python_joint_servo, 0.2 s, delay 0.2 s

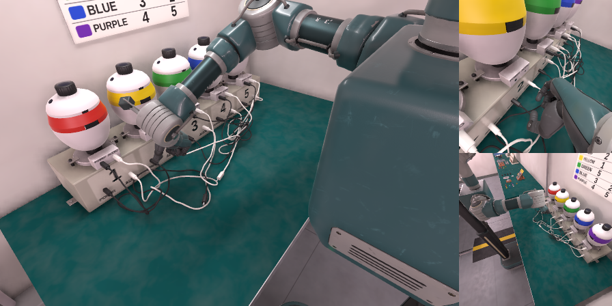R joints 95 14 -119 97 -119 85 -5, 575 -13 88, 38 21 -90, 25 -96 -12, 12, tips 16 28 107, 17 66 108, 6 43 73, -10 41 64, -21 38 57. Torso joints 700. Base. Camera 63 287 538, 51 -59 -62, -77 -64 -3
arm.servo_j([1.664, 0.244, -2.080, 1.686, -2.075, 1.490, -0.088])
arm.gripper.move(0.012)
arm.move_thumb(0.016, 0.028, 0.107)
arm.move_index(0.017, 0.066, 0.108)
arm.move_middle(0.006, 0.043, 0.073)
arm.move_ring(-0.010, 0.041, 0.064)
arm.move_little(-0.021, 0.038, 0.057)
torso.move(0.700)
base.move(0.000, 0.000, 0.000)

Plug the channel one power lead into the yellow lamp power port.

arm.servo_j([1.731, 0.429, -2.202, 1.901, -2.390, 1.156, -0.422])
arm.gripper.move(0.011)
arm.move_index(0.017, 0.067, 0.108)
arm.move_middle(0.006, 0.043, 0.075)
arm.move_ring(-0.010, 0.040, 0.066)
arm.move_little(-0.021, 0.039, 0.058)
torso.move(0.701)
